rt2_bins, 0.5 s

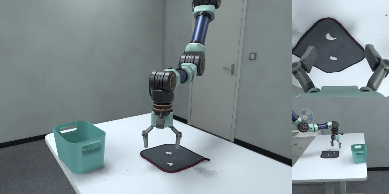R 446 -197 69, 0 0 -100, 0 -100 0, 96. Base. Camera 1181 -188 420, -97 -8 -23, -9 100 0

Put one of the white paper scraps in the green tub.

0 95 138 119 128 128 128 118 128 128 128
